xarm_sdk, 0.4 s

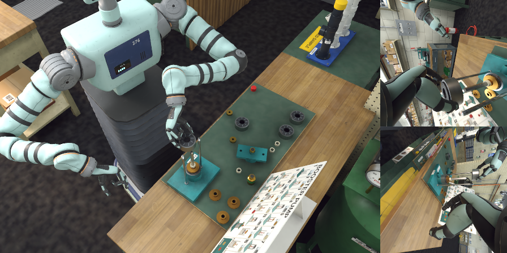R 397 -309 162, 55 -15 -82, 26 97 0, 32, tips 12 8 104, 12 70 106, 5 37 62. L 446 -48 256, 65 15 -74, -22 98 1, 35, tips 13 -7 105, 13 -72 105, 6 -37 54. Base. Camera 949 -385 1144, -48 35 -80, 64 76 -5
right.set_servo_cartesian([397.4, -309.4, 162.4, 179.7, 34.9, 164.7])
right.set_gripper_position(339)
right.move_thumb(12.3, 8.5, 104.5)
right.move_index(12.3, 69.8, 105.6)
right.move_middle(5.1, 36.5, 62.3)
left.set_servo_cartesian([445.5, -48.3, 256.2, 179.5, 42.0, -167.9])
left.set_gripper_position(368)
left.move_thumb(13.4, -7.0, 104.7)
left.move_index(13.2, -71.9, 105.4)
left.move_middle(5.7, -37.1, 53.7)
base.move(0.0, 0.0, 0.0)

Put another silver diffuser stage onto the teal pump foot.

right.set_servo_cartesian([397.5, -307.9, 162.8, 179.8, 34.9, 164.8])
right.set_gripper_position(342)
right.move_thumb(12.0, 8.2, 104.5)
right.move_middle(5.2, 37.1, 61.9)
left.set_servo_cartesian([460.7, -46.3, 236.6, 179.5, 42.0, -168.6])
left.set_gripper_position(213)
left.move_thumb(14.7, -32.3, 100.7)
left.move_index(14.9, -47.0, 101.4)
left.move_middle(5.6, -37.1, 53.6)
base.move(-0.1, -0.1, 0.0)
